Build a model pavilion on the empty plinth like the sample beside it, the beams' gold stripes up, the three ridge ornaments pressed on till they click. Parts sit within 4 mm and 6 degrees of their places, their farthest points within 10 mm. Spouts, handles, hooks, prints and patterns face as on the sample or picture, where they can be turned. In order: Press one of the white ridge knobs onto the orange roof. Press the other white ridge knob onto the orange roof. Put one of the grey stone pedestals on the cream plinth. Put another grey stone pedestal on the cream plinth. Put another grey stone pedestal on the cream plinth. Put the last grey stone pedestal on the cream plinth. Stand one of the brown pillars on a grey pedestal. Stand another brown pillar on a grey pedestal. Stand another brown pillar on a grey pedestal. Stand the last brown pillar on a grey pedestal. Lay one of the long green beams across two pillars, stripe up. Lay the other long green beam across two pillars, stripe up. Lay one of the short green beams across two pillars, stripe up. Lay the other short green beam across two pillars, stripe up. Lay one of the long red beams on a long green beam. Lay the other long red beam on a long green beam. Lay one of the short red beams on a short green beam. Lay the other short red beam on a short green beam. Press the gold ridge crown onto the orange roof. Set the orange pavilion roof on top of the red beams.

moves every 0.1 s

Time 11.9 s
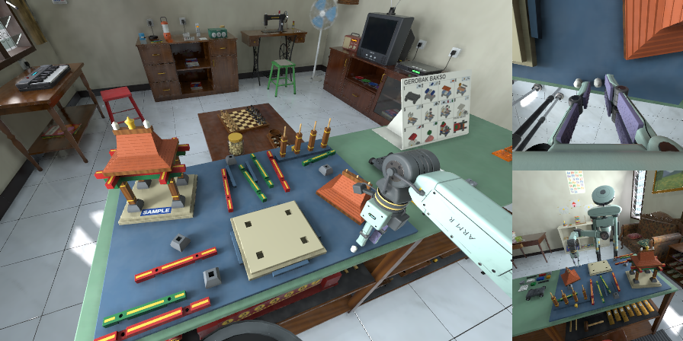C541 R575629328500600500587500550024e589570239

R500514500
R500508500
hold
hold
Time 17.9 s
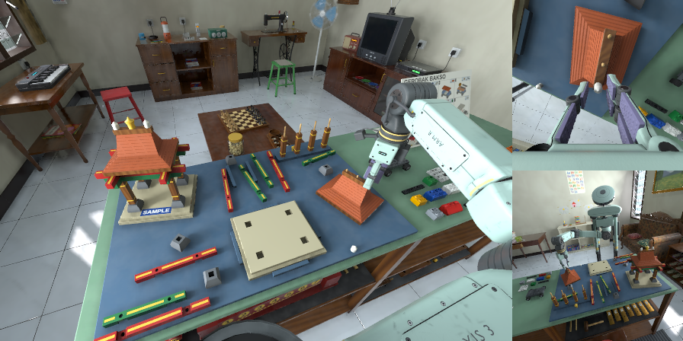C541 R586609364500600500563500577030e584561275

R500493500
R499482500
R497475494
R493476485
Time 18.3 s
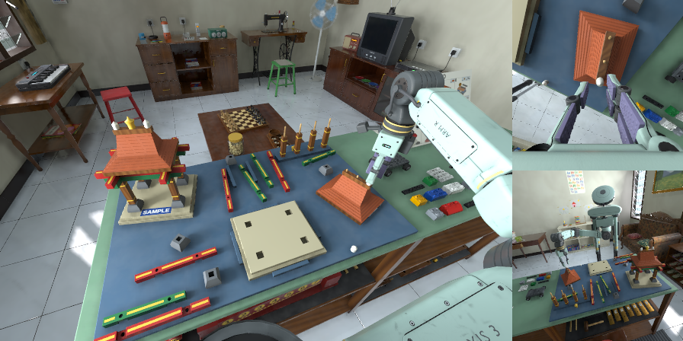C541 R585601362500600500563500577030e583558274

R489485476
R487498469
R485512464e510509466
R484525462
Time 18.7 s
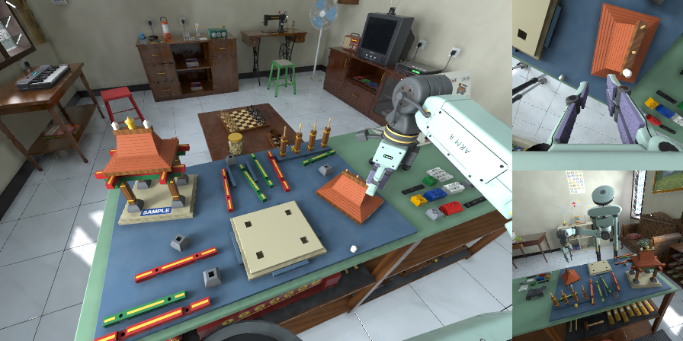C541 R579602348501600500563499577030e586558262

R483532460499501501500
R482535459
R482535459
R483533461
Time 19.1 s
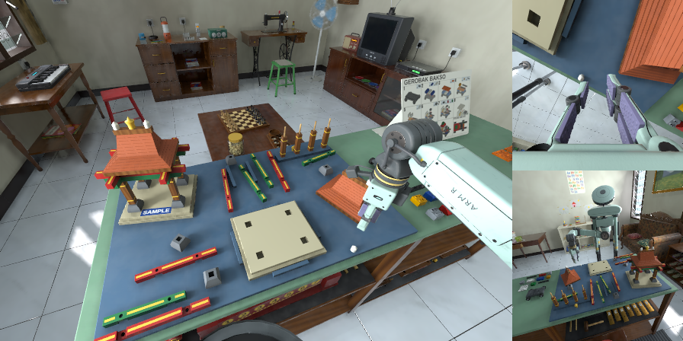C541 R572615333501600500564500577030e589565245

R486531468
R492527481
R496520491
hold
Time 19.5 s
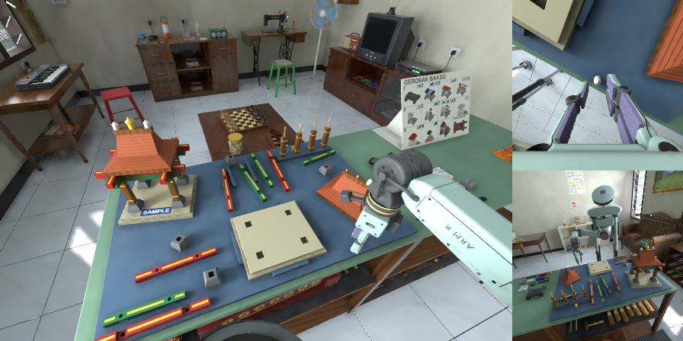C541 R568626323500600500564500577030e589571236

R500502499
hold
R500500500
R500504501
R499510501
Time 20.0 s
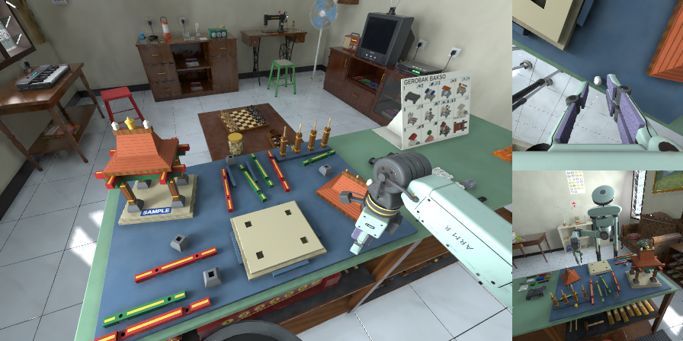C541 R568627324500600499564501577030e589571236

R499514500501500500500
R499514500
R499510500
R500505500
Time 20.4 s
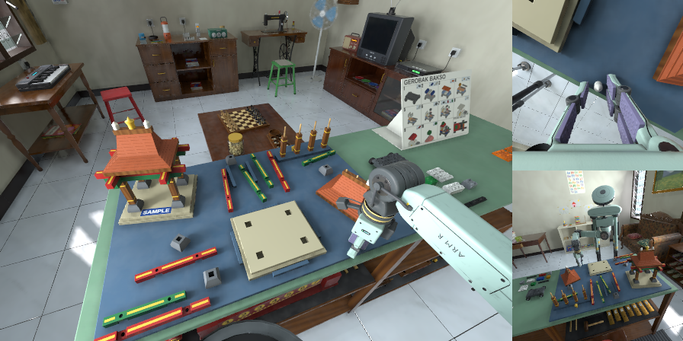C541 R567632324500600500564500577030e589574236

hold
hold
hold
R500500500500500500470
hold
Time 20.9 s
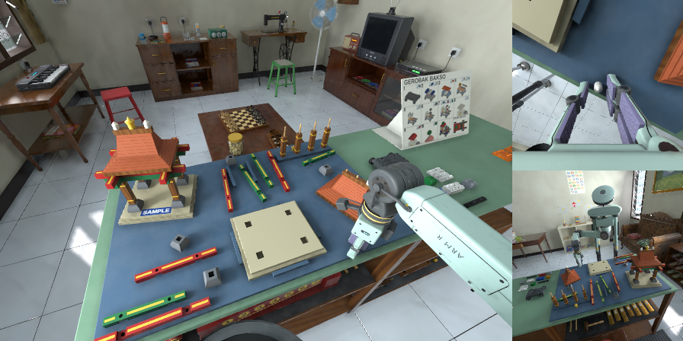C541 R568633324500600500564500577028e589574236

hold
hold
hold
hold
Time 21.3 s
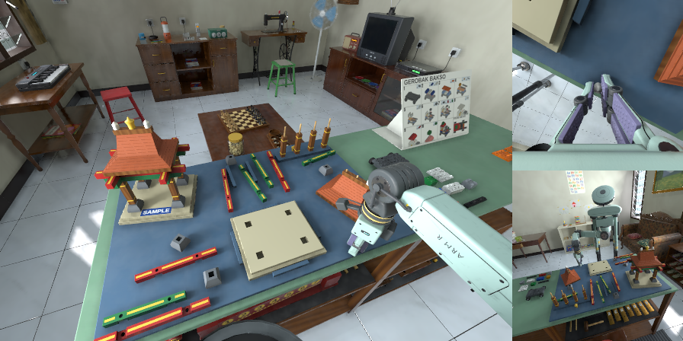C541 R568633324500600500564500577012e589574236

hold
hold
R500495502
R501486505500501500500
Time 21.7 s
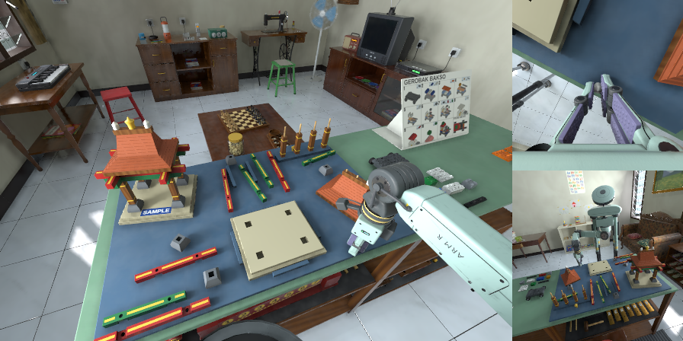C541 R568632324500600500564500577011e589574236

R502478514500502500500
R503474527500502500500
R503473537500503500500
R504471541500504500500
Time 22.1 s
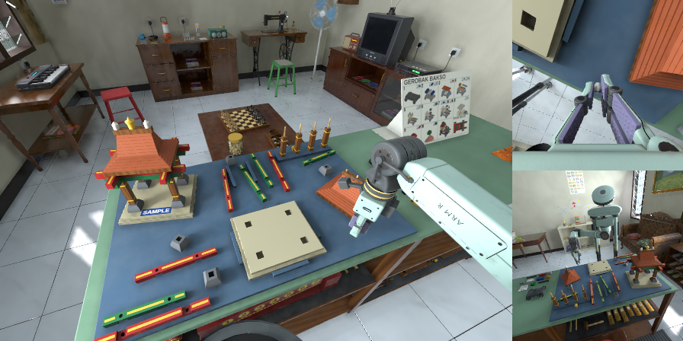C541 R569622334499600500567500574011e589568246

R504470544500504500500
R504470544500504499500
R504471543500504499500
R505469544501504499500
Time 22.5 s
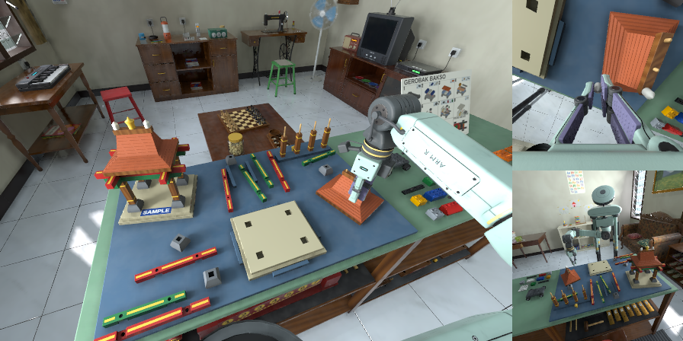C541 R571609353499600499571501570011e586561265

R504471541501503499500
R504473540501503500500
R504482538501503500500
R504497533500503499500
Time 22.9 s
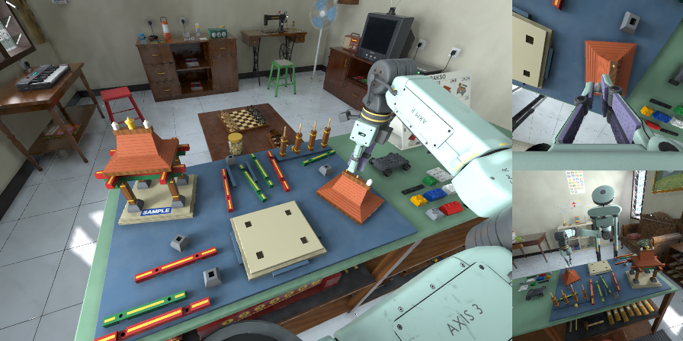C541 R572598370499600499575501567011e579555282

R503510526500502499500
R502519516
R501517507501501499500
R501509501
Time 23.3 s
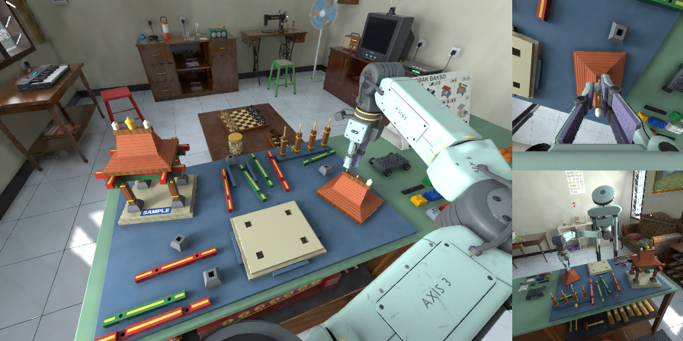C541 R573603378500600499576501565011e576558289

hold
hold
R500500500
R500502501
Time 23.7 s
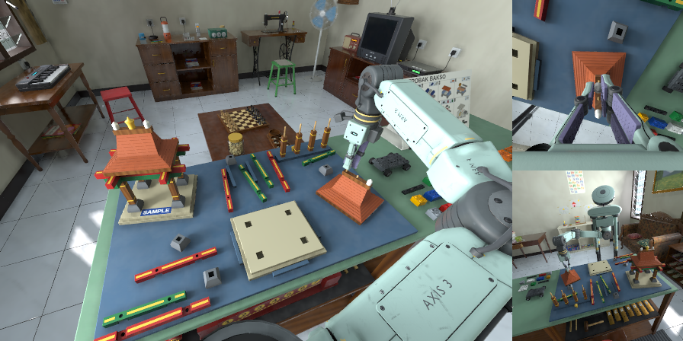C541 R573604378500600500576500565011e577558289

R501506502
R501509502
R501508501501500501500
R500508500
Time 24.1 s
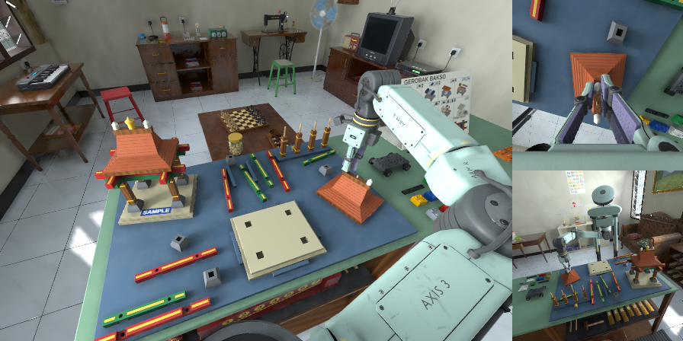C541 R574607378499600500576500565011e577560289

R501508499500500500500
R500509500
R500510500
R500512500
